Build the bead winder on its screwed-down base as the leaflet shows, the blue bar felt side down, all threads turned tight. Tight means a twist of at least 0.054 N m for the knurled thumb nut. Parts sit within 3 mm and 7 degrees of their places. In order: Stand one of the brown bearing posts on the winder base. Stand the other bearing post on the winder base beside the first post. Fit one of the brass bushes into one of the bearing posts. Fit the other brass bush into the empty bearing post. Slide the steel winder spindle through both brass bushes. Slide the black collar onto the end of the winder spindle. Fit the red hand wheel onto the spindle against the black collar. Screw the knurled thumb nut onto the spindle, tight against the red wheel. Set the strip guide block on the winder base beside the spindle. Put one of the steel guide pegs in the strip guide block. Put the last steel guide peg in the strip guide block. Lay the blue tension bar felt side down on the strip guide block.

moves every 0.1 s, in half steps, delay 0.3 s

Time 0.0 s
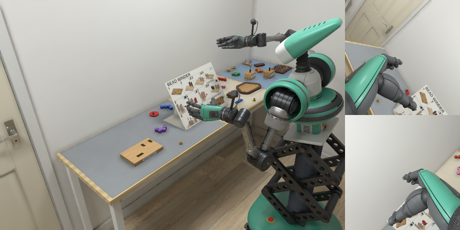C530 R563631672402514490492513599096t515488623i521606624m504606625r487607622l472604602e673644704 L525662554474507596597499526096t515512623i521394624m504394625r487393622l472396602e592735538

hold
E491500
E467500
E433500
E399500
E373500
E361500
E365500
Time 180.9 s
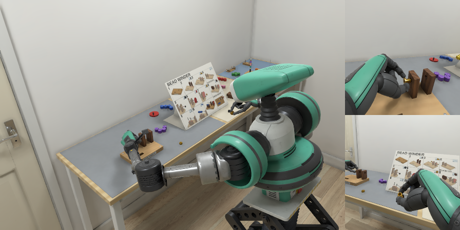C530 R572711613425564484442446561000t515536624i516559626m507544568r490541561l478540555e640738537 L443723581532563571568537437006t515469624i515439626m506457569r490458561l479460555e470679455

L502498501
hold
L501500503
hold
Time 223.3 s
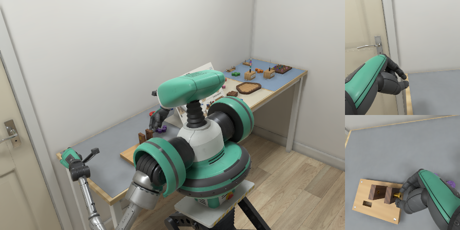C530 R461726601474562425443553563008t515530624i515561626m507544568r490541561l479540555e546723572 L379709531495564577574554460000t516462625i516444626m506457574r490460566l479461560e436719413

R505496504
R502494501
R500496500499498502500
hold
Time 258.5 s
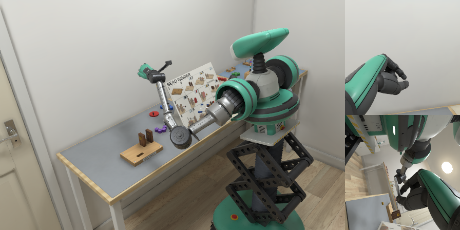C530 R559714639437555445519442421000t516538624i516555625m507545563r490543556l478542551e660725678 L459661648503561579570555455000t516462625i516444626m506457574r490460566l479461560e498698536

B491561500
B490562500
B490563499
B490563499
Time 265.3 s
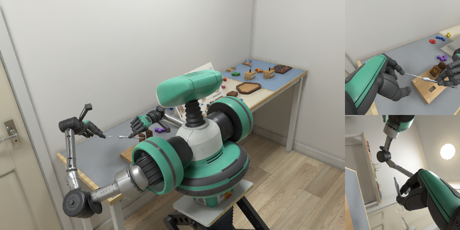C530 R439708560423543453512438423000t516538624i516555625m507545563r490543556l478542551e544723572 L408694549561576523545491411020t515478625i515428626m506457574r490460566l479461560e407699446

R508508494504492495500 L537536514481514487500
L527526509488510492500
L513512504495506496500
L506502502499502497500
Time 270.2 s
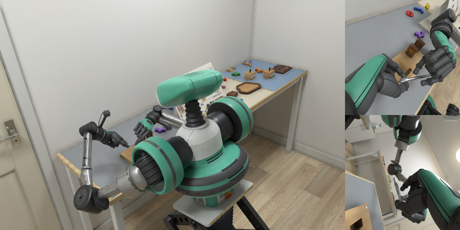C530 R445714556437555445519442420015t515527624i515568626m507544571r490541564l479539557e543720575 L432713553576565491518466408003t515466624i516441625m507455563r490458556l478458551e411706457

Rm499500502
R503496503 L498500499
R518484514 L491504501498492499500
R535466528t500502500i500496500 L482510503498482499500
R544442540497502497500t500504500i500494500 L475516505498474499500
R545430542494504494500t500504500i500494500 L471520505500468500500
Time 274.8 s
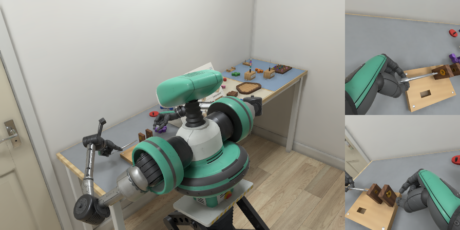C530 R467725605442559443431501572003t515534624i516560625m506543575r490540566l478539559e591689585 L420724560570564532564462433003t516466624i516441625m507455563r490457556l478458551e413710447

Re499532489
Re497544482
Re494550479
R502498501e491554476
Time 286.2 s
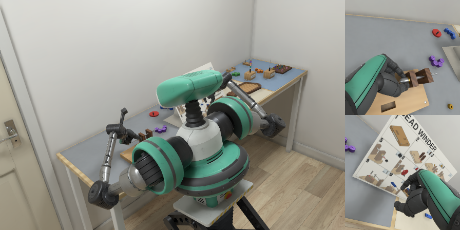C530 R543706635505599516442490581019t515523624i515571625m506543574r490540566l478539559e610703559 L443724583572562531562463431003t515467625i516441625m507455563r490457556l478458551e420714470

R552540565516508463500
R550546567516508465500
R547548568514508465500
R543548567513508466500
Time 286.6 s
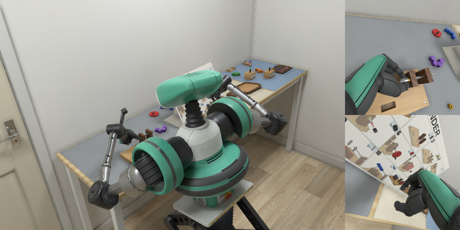C530 R557713648530592526445494583019t515523624i515571625m506543574r490540566l478539559e612699559 L443724583572562531562463431003t515467625i516441625m507455563r490457556l478458551e420714470

R533538553511506474500
R524528537508504482500e496476520
R511514518505502491500e499484510
R504506506503500497500
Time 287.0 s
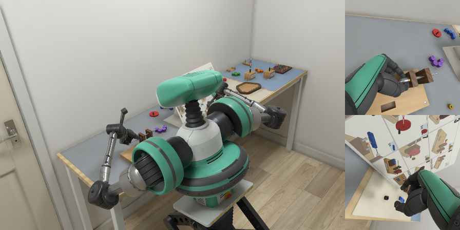C530 R567722662553579531449500586019t515523624i515571625m506543574r490540566l478539559e612694563 L443724583572562531562463431003t515467625i516441625m507455563r490457556l478458551e420714470

R500500500
hold
hold
hold
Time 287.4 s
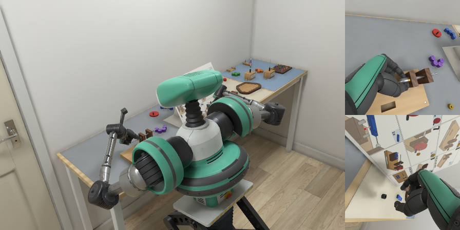C530 R570725665558574533450501587019t515523624i515571625m506543574r490540566l478539559e611690566 L443724583572562531562463431003t515467625i516441625m507455563r490457556l478458551e420714470

Re489532496
R503498499e477568488
R503500499e461590485
R502500501e450592486
R502500501e437590486
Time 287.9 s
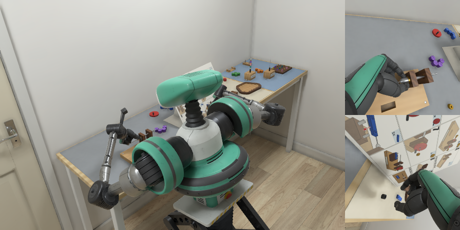C530 R570724665558574533450500587019t515523624i515571625m506543574r490540566l478539559e611692565 L443724583572562531562463431003t515467625i516441625m507455563r490457556l478458551e420714470

R503500499501502498500e427586487
R503500499e418580488
R503500499e409574489
Re400564490
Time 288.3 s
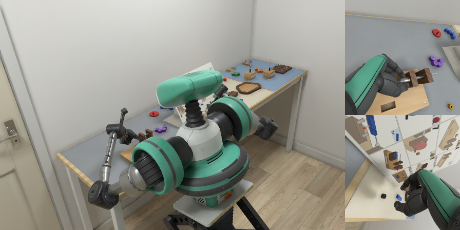C530 R570725665558575533449500586019t515523624i515571625m506543574r490540566l478539559e601711562 L443724583572562531562463431003t515467625i516441625m507455563r490457556l478458551e420714470

R504500499e395552493
R504500499501502498500e390540496
R503502499e385530498
R501500498e384518500
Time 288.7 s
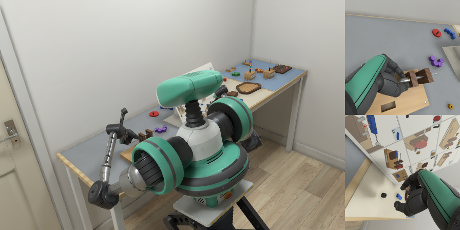C530 R570724665558574533450500586019t515523624i515571625m506543574r490540566l478539559e582726560 L443724583572562531562463431003t515467625i516441625m507455563r490457556l478458551e420714470

R503502499e384506502
Re383492504
R501502498498502499500e384480506
R501502496e388470508
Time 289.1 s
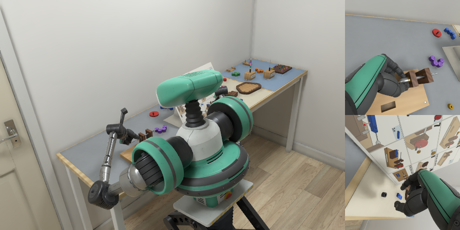C530 R570725665558574534450500586019t515523624i515571625m506543574r490540566l478539559e559733559 L443724583572562531562463431003t515467625i516441625m507455563r490457556l478458551e420714470

Re394460509
R501500498e398450511
R501500498e403440513
R501502498e420440512
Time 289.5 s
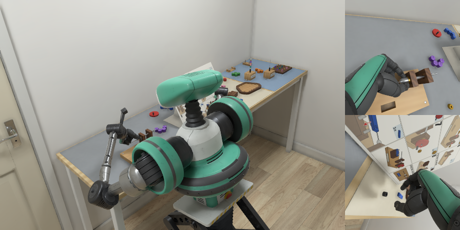C530 R570725665557575533450500586019t515523624i515571625m506543574r490540566l478539559e535729561 L443724583572562531562463431003t515467625i516441625m507455563r490457556l478458551e420714470

R500500500499502497500e454460506
Re485484501
hold
hold
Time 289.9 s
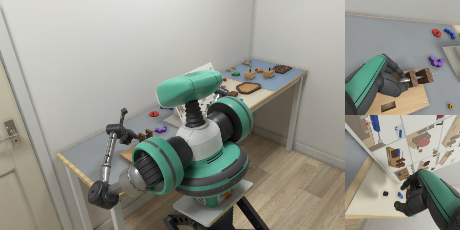C530 R570725665557575534449500586019t515523624i515571625m506543574r490540566l478539559e516718563 L443724583572562531562463431003t515467625i516441625m507455563r490457556l478458551e420714470

hold
hold
Lt502484494
R504512506e513514498
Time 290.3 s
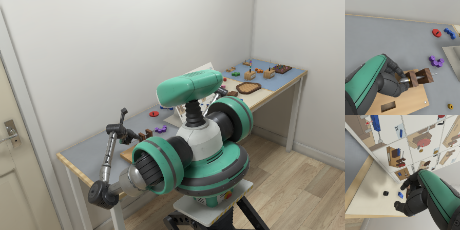C530 R570725665558574533450501587019t515523624i515571625m506543574r490540566l478539559e514716564 L443724583572562531562463431003t515467625i516441625m507455563r490457556l478458551e420714470

R513534517502500501500e539534496
R521554526e561548495
R525560527502498501500e572548492
R522552522e559538492
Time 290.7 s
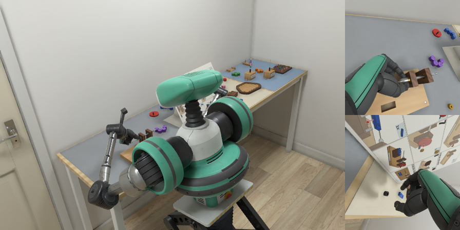C530 R570726666559574533450501587019t515523624i515571625m506543574r490540566l478539559e515717564 L443724583572562531562463431003t515466624i516441625m507455563r490457556l478458551e420714470

R517538514e537520495
R510522508502500501500
R504508501
hold
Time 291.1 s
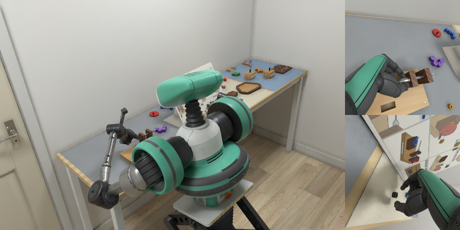C530 R575738671558574534450500587019t515523624i515571625m506543574r490540566l478539559e528725563 L443724583572562531562463431003t515466624i516441625m507455563r490457556l478458551e420714470

hold
R500500500
hold
R502502501
R502502501t500503500i500497500
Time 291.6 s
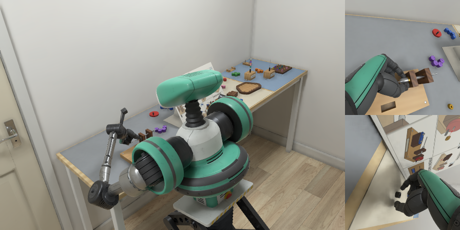C530 R576740672558574534450499587019t515523624i515571625m506543574r490540566l478539559e530726562 L443724583572562531562463431003t515466624i516441625m507455563r490457556l478458551e420714470

Rt500505500i500495500
hold
Rt500504500i500495500m500501500
Rt500504500i500495500
Ri500495500
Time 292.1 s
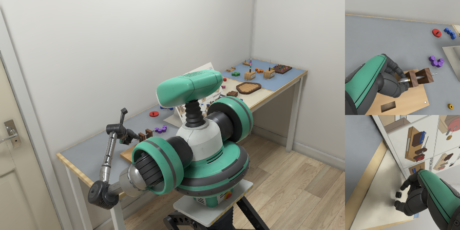C530 R576740672558574534450499587015t515526624i515569625m506543574r490540566l478539559e530727562 L443724583572562531562463431003t515466624i516441625m507455563r490457556l478458551e420714470

Rt500503500i500494500
Rt500503500i500494500
Rt500504500i501494500
Rt500501500i501497499
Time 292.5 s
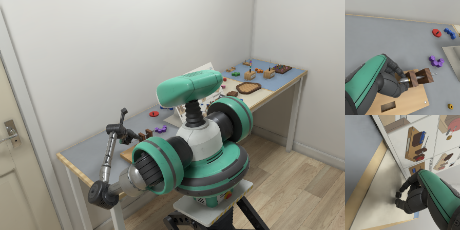C530 R576740672558574534450499587008t515531624i516563626m506544574r490540566l478539559e530727562 L443724583572562531562463431003t515466624i516441625m507455563r490457556l478458551e420714470

Rt500506498i501494497m500500498r500500498l501501499
Rm500500497r500500497l501501497
Rt501509498i501493498
Rm500500497r500500497
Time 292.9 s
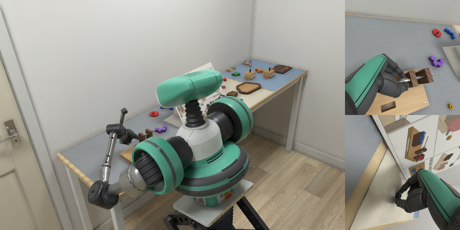C530 R576740672558574534450499587005t515531625i516559626m506544574r490540566l478539559e530727562 L443724583572562531562463431003t515466624i516441625m507455563r490457556l478458551e420714470

Rm500500497r500500497l500500498
Ri501492498m500500497l500500498
Rm500500497r500500497l500500498
R500496500m500500497l500501498
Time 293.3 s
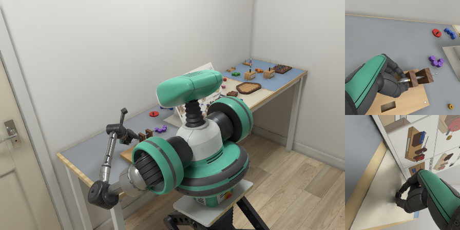C530 R576740672558574534450499587004t515532624i516559625m506544571r490540563l479540556e530727562 L443724583572562531562463431003t515466624i516441625m507455563r490457556l478458551e420714470

R500474500m500500497r500501498l500501498
R500446500501500498500
R502416501502502494500
R506398500504502489500m500500498r500501499e522494522
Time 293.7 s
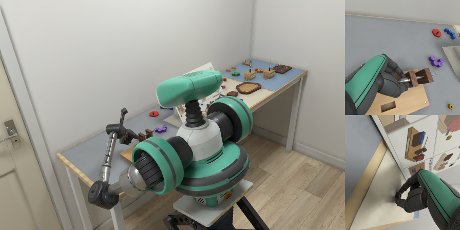C530 R576740672558574534450500587004t515532625i516559626m506544567r490540559l479540554e530726562 L443724583572562531562463431003t515466624i516441625m507455563r490457556l478458551e420714470

R512388502509502480500e540502519
R517390499512504470500
R517392499513504466500
R519392500514504465500
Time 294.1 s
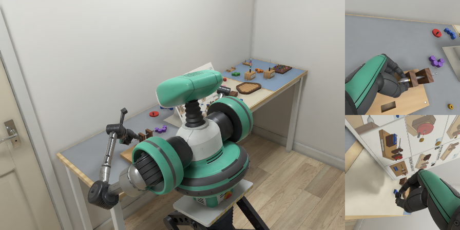C530 R577722672563569535451501587004t515532625i516559626m506544565r490541558l478541553e531724566 L443724583572562531562463431003t515466624i516441625m507455563r490457556l478458551e420714470

R521392501514506465500
R521394501513506466500
R519394500513504466500e519484525
R519392500514504465500e521482526
